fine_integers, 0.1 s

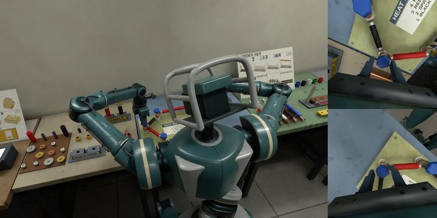R 382 -200 94, 0 0 -100, -74 67 0, 44. L 438 181 94, 0 0 -100, -97 -22 0, 44. Base. Camera -394 220 822, 77 -15 -62, -23 -97 -6
38155,-20033,9370,12671,-28735,73,4434,43831,18074,9388,24566,-19566,-12,4433,0,0,0

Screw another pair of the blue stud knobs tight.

38145,-20046,9351,12736,-28716,114,4433,43815,18054,9408,24584,-19540,-13,4433,-2,5,2
